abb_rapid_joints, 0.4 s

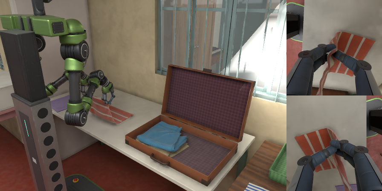R joints -26 -19 140 -23 -86 -150, 364 -133 978, 4 0 -100, -98 18 -3, 0, tips 0 -3 140, 12 0 142, -12 9 146. L joints -26 -18 140 -23 -86 -150, 365 132 978, 3 0 -100, 98 17 3, 0, tips 0 4 141, 12 -5 144, -12 -8 144. Torso joints 677. Base. Camera -662 -1357 1699, 69 61 -39, 65 -76 -2
T_ROB_R: MoveAbsJ [-25.8,-18.5,140.2,-22.8,-85.6,-149.6], vmax, fine, tool0;
T_ROB_R: g_MoveTo 0.0;
T_ROB_R: Set_thumb [0.0,-2.8,140.3];
T_ROB_R: Set_index [11.5,0.1,142.0];
T_ROB_R: Set_middle [-11.5,8.6,145.6];
T_ROB_L: MoveAbsJ [-25.9,-18.2,139.9,-22.7,-85.9,-149.6], vmax, fine, tool0;
T_ROB_L: g_MoveTo 0.0;
T_ROB_L: Set_thumb [0.0,3.9,140.9];
T_ROB_L: Set_index [11.5,-4.9,143.7];
T_ROB_L: Set_middle [-11.5,-7.7,144.5];
Set_torso [677.5];
Set_base [0.0,0.0,0.0];

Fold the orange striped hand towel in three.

T_ROB_R: MoveAbsJ [-25.8,-18.4,140.4,-22.8,-85.9,-149.7], vmax, fine, tool0;
T_ROB_R: Set_thumb [0.0,16.5,127.5];
T_ROB_R: Set_index [11.5,-12.8,134.7];
T_ROB_R: Set_middle [-11.5,-14.3,133.6];
T_ROB_L: MoveAbsJ [-25.9,-18.2,140.1,-22.7,-86.1,-149.7], vmax, fine, tool0;
T_ROB_L: Set_thumb [0.0,-17.0,127.4];
T_ROB_L: Set_index [11.5,11.8,134.4];
T_ROB_L: Set_middle [-11.5,11.9,134.6];
Set_torso [686.0];
